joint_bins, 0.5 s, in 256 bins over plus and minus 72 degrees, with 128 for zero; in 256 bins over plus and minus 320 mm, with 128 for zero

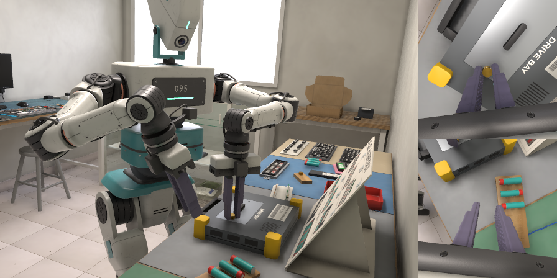R joints 67 42 -46 82 -92 98 -49, 541 -216 150, 5 42 -91, 99 -12 0, 28. L joints 84 8 -89 82 -96 90 -122, 459 -21 59, 0 0 -100, 29 96 0, 17. Torso joints 327. Base. Camera 1172 -663 492, -77 59 -23, 60 80 5

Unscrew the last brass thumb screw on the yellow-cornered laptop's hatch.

128 128 128 128 128 128 128 56 126 128 131 128 126 130 232 23 128 128 128 128
